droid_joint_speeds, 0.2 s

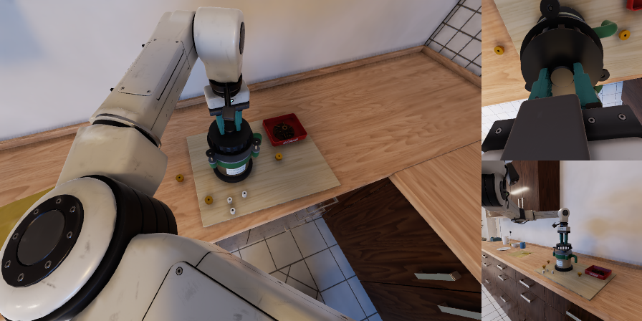R joints -58 79 84 83 -79 -95 -27, 844 125 226, 0 0 -100, 4 -100 0, 35. Torso joints 589. Base. Head -14 59. Camera 508 178 601, 50 -13 -86, -25 -97 0

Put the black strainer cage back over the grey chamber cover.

[0.01, -0.02, 0.01, 0.00, 0.02, 0.01, -0.01, 1.00, 0.000, 0.000, 0.000, 0.00, 0.00, 0.00]
